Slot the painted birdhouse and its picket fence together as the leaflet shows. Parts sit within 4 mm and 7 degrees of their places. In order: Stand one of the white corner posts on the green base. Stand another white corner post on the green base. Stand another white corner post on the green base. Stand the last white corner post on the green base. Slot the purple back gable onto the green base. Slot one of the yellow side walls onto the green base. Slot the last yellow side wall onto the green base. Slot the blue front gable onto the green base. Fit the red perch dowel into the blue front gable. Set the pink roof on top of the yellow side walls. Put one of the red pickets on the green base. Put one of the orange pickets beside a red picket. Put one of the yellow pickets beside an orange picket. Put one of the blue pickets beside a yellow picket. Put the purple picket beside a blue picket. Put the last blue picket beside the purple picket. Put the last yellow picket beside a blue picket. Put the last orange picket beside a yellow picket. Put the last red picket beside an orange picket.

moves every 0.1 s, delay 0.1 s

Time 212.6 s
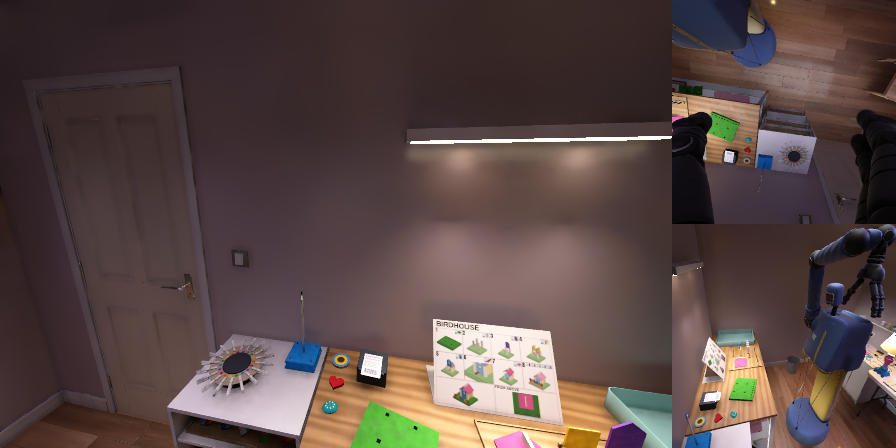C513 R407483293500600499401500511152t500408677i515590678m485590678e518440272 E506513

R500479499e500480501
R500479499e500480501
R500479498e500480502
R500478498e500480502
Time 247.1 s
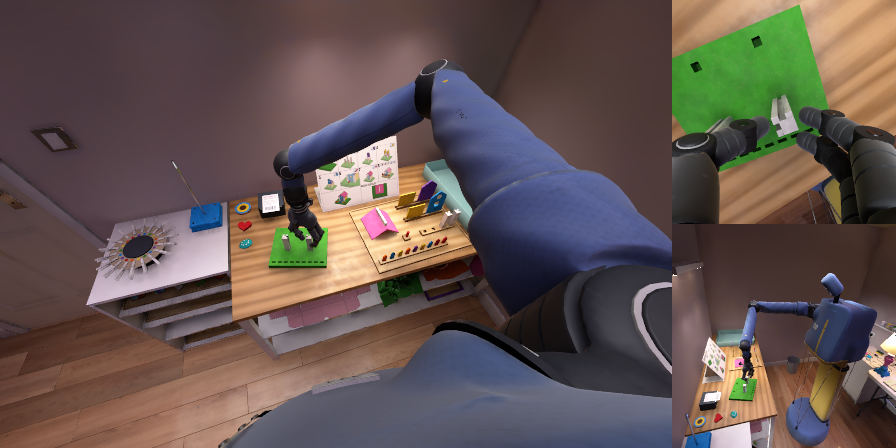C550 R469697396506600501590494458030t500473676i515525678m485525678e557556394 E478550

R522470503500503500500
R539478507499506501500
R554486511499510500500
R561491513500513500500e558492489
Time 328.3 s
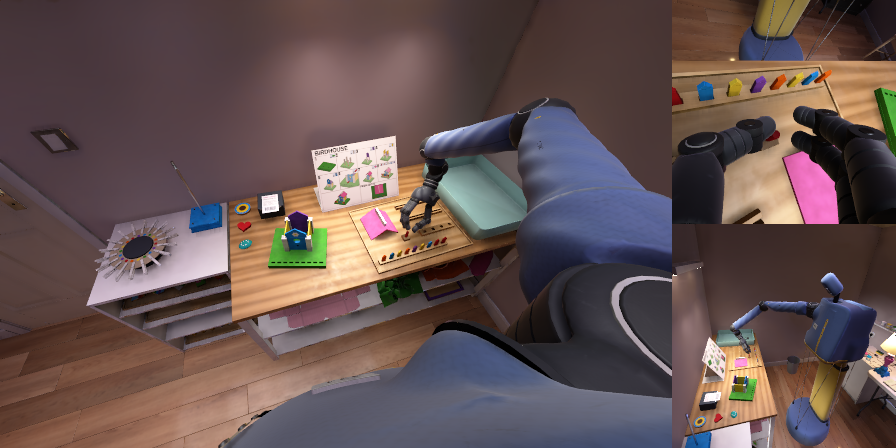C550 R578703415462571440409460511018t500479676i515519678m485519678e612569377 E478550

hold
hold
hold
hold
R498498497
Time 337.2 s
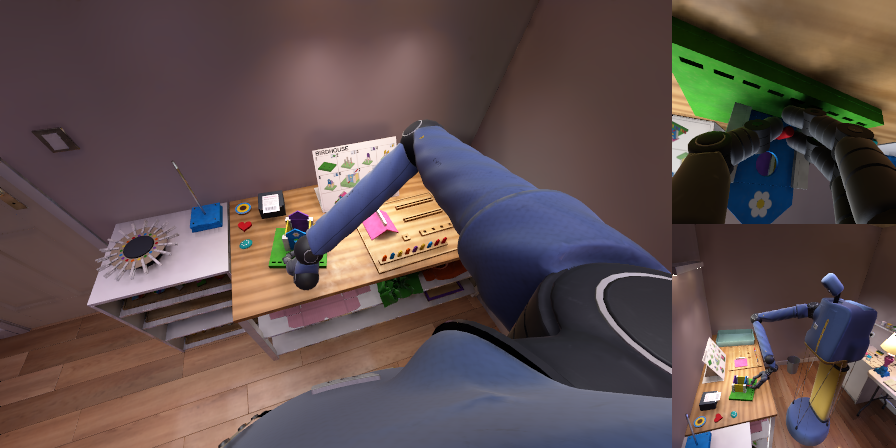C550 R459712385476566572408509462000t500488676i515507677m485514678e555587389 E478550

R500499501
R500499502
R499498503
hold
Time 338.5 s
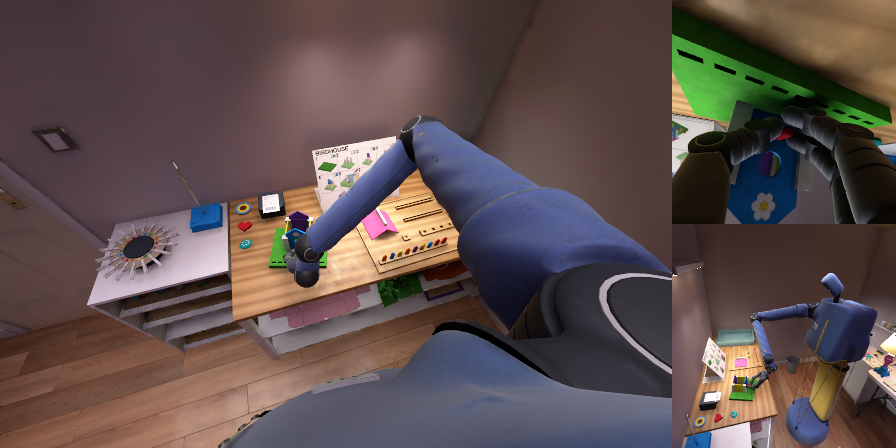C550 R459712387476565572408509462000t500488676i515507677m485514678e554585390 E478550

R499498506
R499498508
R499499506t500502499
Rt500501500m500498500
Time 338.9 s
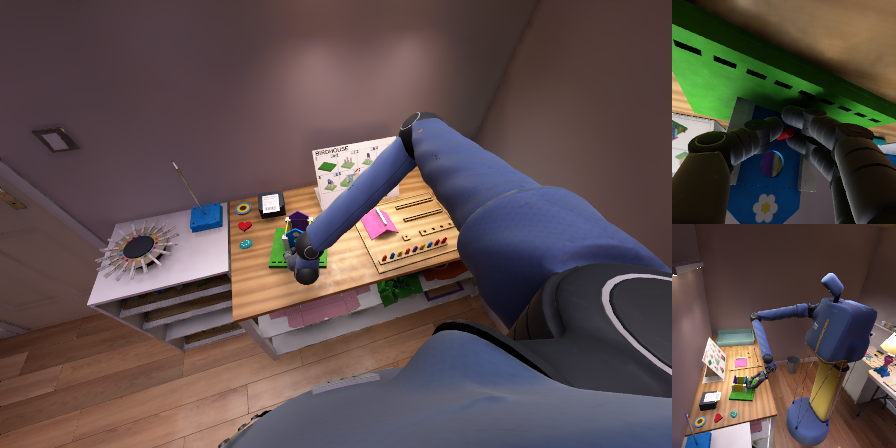C550 R459712390477565572408509462000t500488676i515507677m485514678e553582391 E478550

R499498500t500499500i500501500m500501500
Rt500498500i500503500m500502500
Rt500496500i500504500m500504500
hold
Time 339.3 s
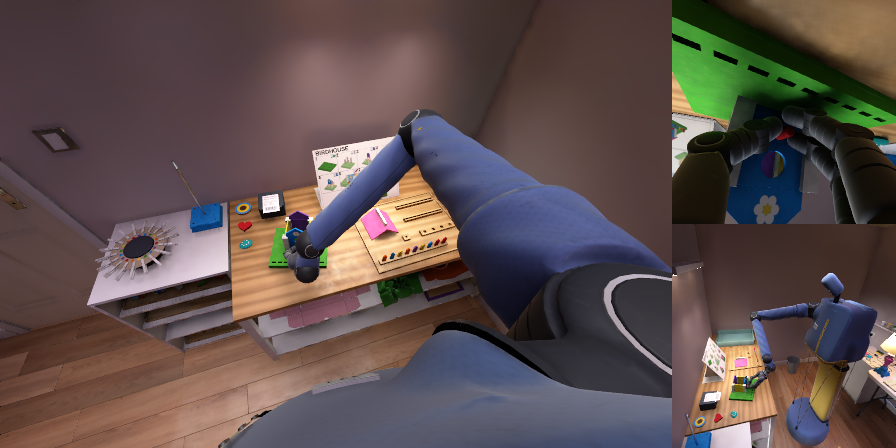C550 R459712391476565572408509462003t500486676i515508676m485515678e552581391 E478550

Ri500503500m500502500
Ri500504501m500499500
Rt500499500i500504501
hold
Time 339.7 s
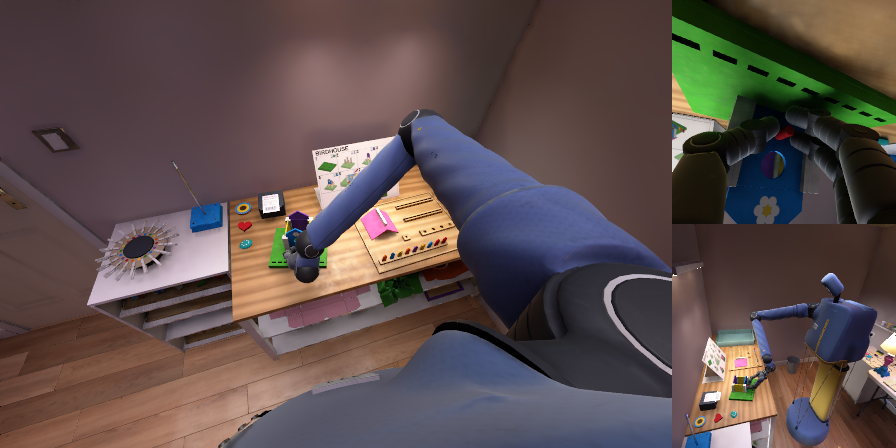C550 R459712391476565572408509462009t500484676i515512677m485518678e552581391 E478550

hold
R502490490
R505481483t500496500i500505500m500504500
R510474482499500499500t500493500i500507500m500506500e539520492
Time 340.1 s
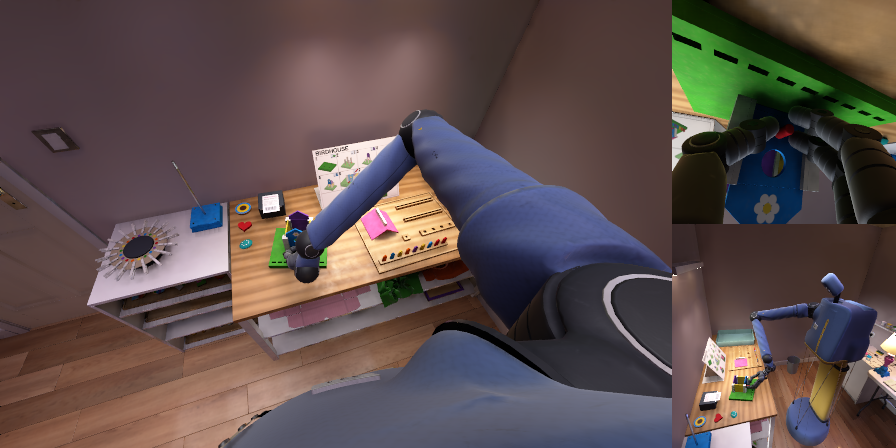C550 R459711389476566572408509462010t500483676i515514677m485517678e555582390 E478550

R513470485498501499500i500507501e548528488
R519469490496501499500e548525484
R533468502490502497500e549501490
R545469515485503495500
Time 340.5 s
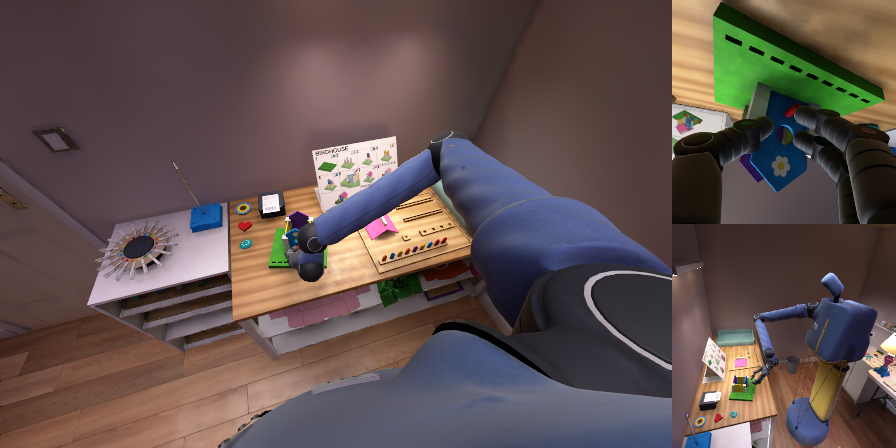C550 R465699384478569569408508462023t500476676i515521678m485522678e574594385 E478550

R551476525483503494500i500501500
R552485530484503494500
R553488534485503495500e561466485
R553491536485502496500e555470481
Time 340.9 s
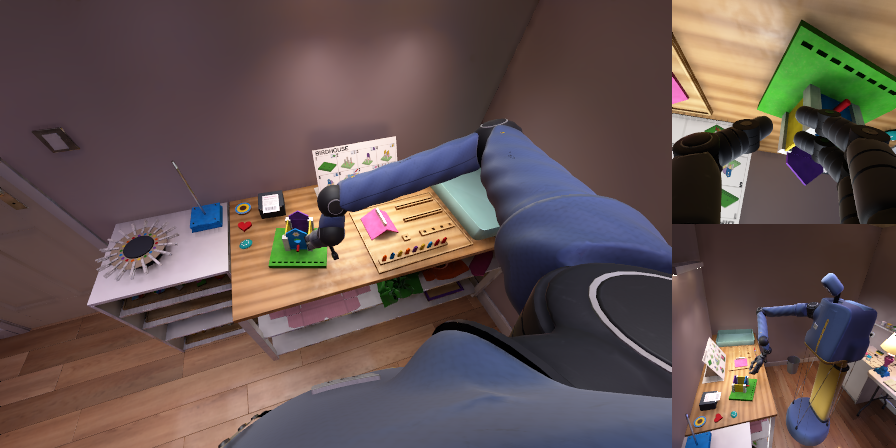C550 R486690393486584552407507463024t500476676i515522678m485522678e599582381 E478550

R553494537484502496500e548475481
R553498536484502496500e537480483
R553500536485503496500
R554503536485503496500
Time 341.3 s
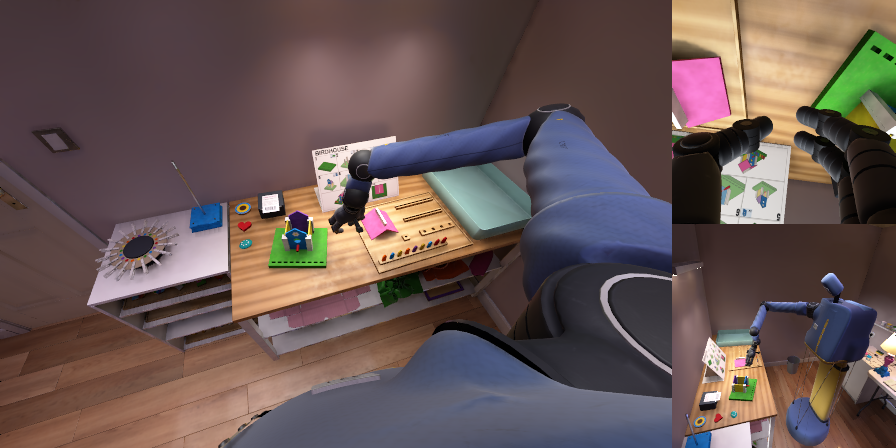C550 R509689408492595531406504465024t500476676i515522678m485522678e618570374 E478550

R554505536485502496500
R553507535485502496500e504495498
R549507533488502497500e499497501
R543507529491502497500e497500502
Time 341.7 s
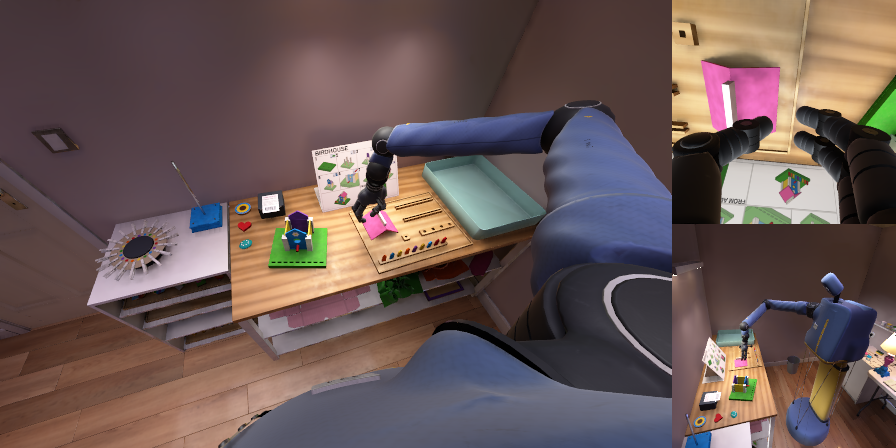C550 R533692424498600509405501468024t500476676i515522678m485522678e625567370 E478550

R530511519495501498500e495504503
R517512510
R507508503
hold
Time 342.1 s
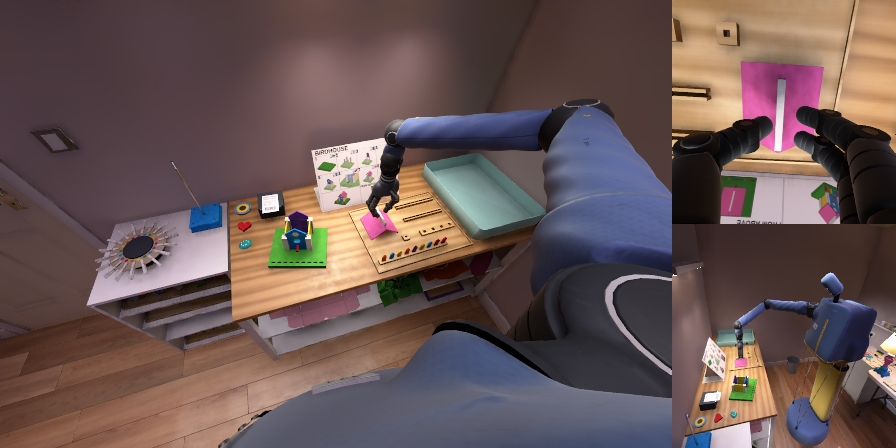C550 R547697432500600499405499469024t500476676i515522678m485522678e625567370 E478550

hold
hold
hold
R499506498
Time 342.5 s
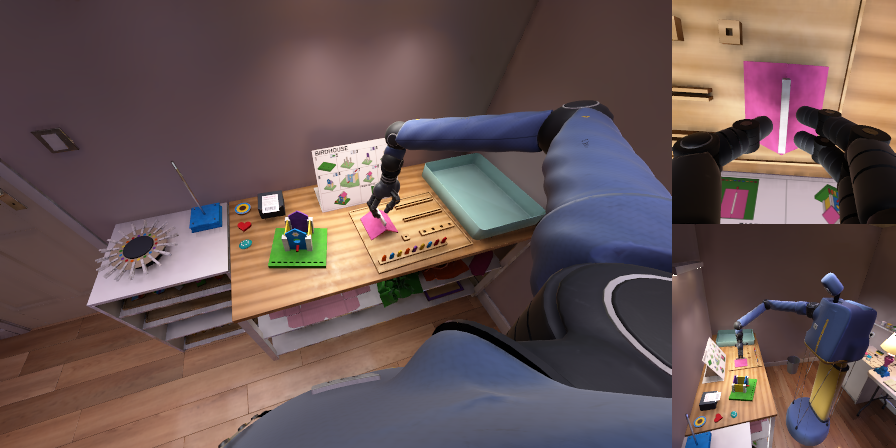C550 R548698433500600500405500469024t500476676i515522678m485522678e625567370 E478550

R499514498500501499500
R499516499
R499514499
R500508498
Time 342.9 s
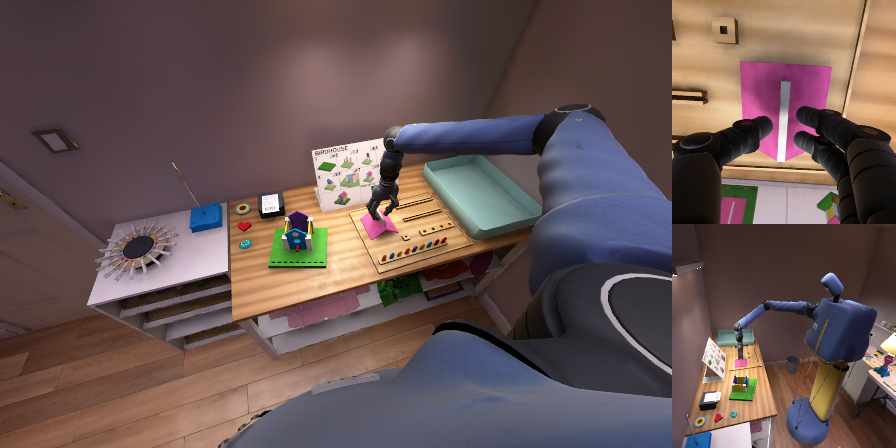C550 R548703433501600500405501470024t500476676i515522678m485522678e623570371 E478550

hold
hold
Rt500503501i500495500m500496500
Rt500504501m500495500
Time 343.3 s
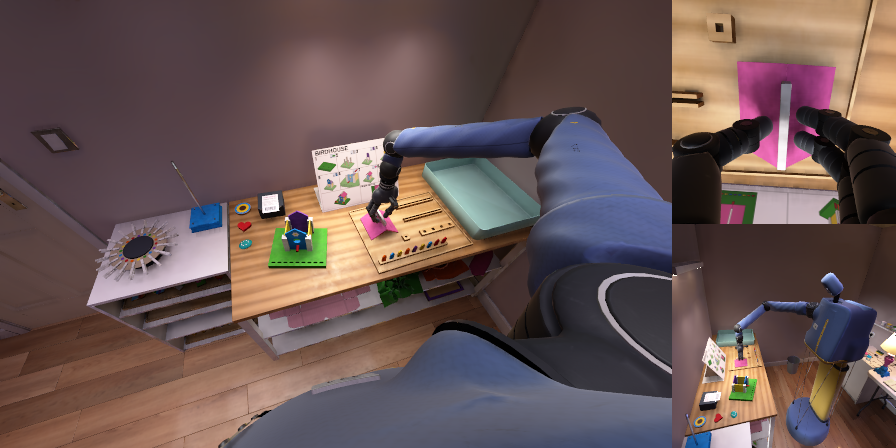C550 R548705433501600500405501470024t500476676i515522678m485522678e623571371 E478550

Ri500495500m500495500
Rt500505500i500494500m500495500
Rt500506500i500494500m500495500
Rt500506500i500494500m500495500
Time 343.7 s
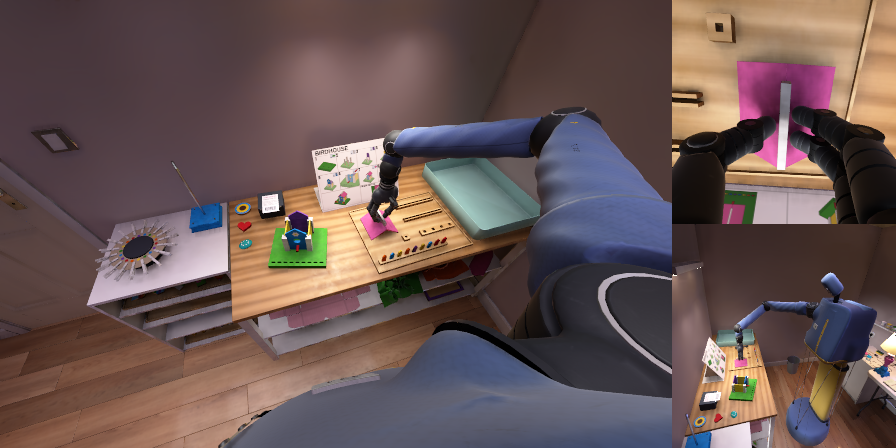C550 R548705433501600500405501470015t500480677i515517678m485517678e623571371 E478550

Rt500506500i500494500m500495500
Rt500501500i500499500m500498500
Rt500508496i500494497m500494497
Rt500515493i500488495m500489495
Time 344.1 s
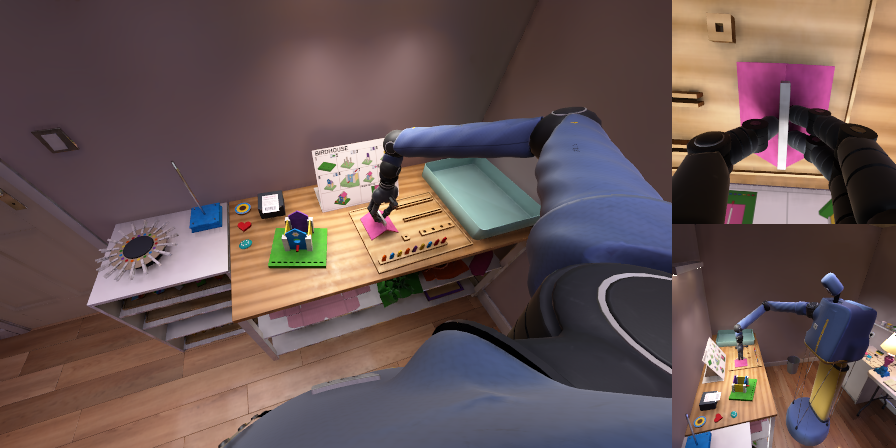C550 R548705433501600500405501470007t500484678i515513679m485514679e623571371 E478550

Rt500521490i500484493m500485493
hold
hold
hold
R498485499
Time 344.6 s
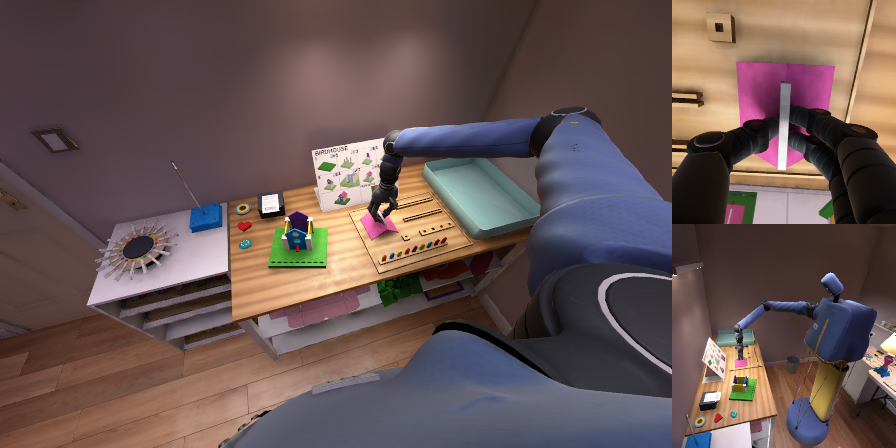C550 R548705433501600500405501470004t500486677i515512678m485513678e623571371 E478550

R494470498
R482458494500501500500
R469454490500503500500e491484508
R457453489500505500500e484483512
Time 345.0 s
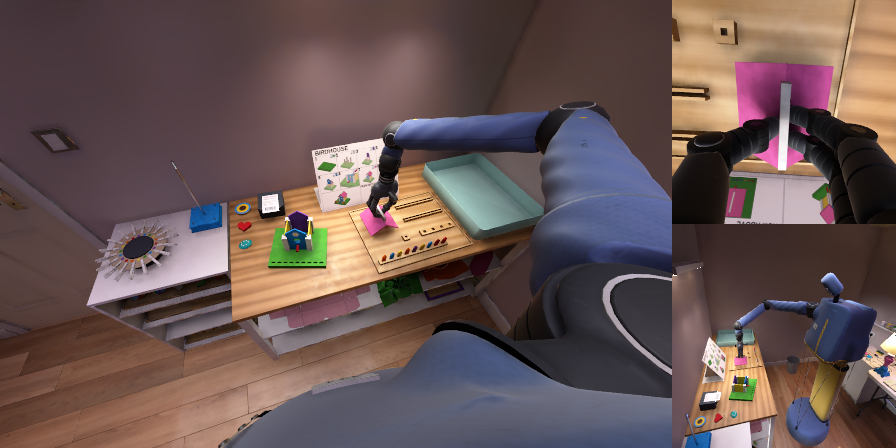C550 R545695432500600500405500470004t500486677i515512678m485513678e624567370 E478550

R451457487499506500500
R448460486499506500500
R446461486499506501500
R445465484499506501500e466491518
